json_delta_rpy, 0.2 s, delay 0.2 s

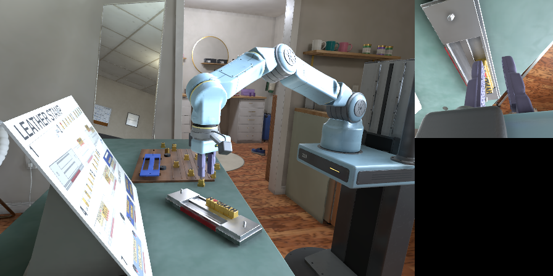R 695 262 89, 0 -1 -100, -87 -49 1, 21. Base. Camera 843 873 312, -24 -95 -21, -97 24 4

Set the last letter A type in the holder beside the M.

{"base": {"forward": -0.1, "left": 2.3, "turn_left": 0.0}}
